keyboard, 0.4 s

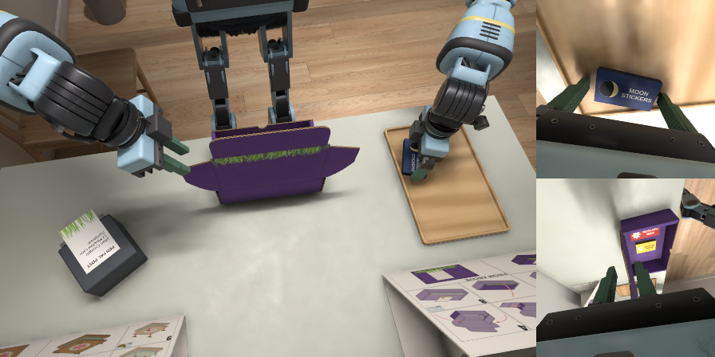R -160 553 296, 42 91 7, -15 -1 99, 30. L 341 760 413, -2 100 0, -20 0 -98, 109. Base. Camera 784, -1 91 42, 100 2 0

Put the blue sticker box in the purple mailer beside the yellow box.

L> d1 f4
